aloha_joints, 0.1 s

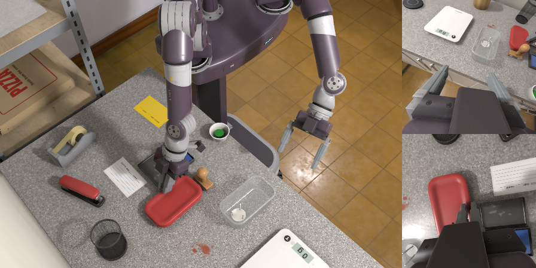R joints 45 5 58 90 -66 17 107, 300 -510 39, 4 -41 -91, -100 -1 -4, 11. L joints -27 27 56 45 73 37 -105, 518 -193 109, 19 -74 -64, -97 -24 0, 94. Torso joints 758. Camera 912 -819 1233, -46 35 -82, 66 75 -6
[-0.479, 0.479, 0.981, 0.788, 1.268, 0.644, -1.828, 1.00, 0.783, 0.090, 1.015, 1.575, -1.152, 0.293, 1.872, 0.11, 0.758]

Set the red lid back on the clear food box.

[-0.481, 0.480, 0.981, 0.788, 1.268, 0.642, -1.827, 1.00, 0.788, 0.095, 0.978, 1.599, -1.129, 0.295, 1.842, 0.00, 0.758]
